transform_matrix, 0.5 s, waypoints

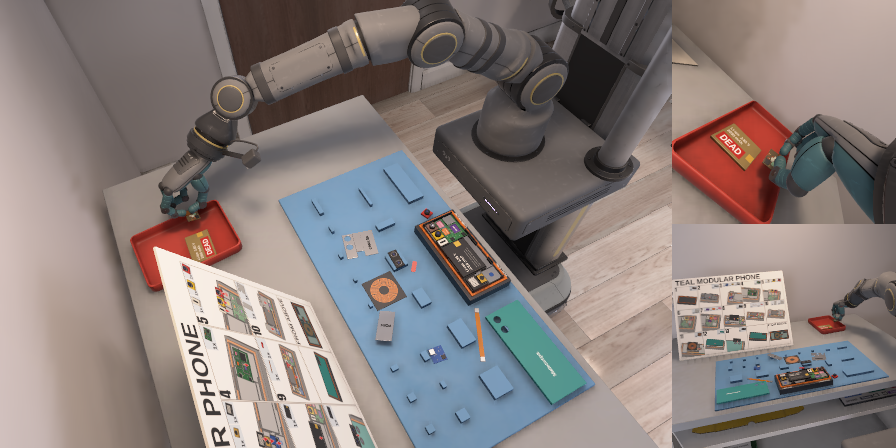R 718 -49 858, 19 13 -97, 98 7 20, 0, tips 15 31 91, 15 47 92, 6 38 53. Base. Camera 684 509 1490, -23 -54 -81, -89 45 -4
matrix: -0.098 0.976 0.193 0.718 0.988 0.073 0.134 -0.049 0.117 0.204 -0.972 0.858; gripper: 0.000; thumb: 0.015 0.031 0.091; index: 0.015 0.047 0.092; middle: 0.006 0.038 0.053
base: 0.000 0.000 0.000

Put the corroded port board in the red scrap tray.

matrix: -0.098 0.976 0.194 0.718 0.988 0.072 0.134 -0.049 0.117 0.205 -0.972 0.831; thumb: 0.016 0.038 0.087; index: 0.016 0.040 0.088
base: 0.000 -0.001 0.000
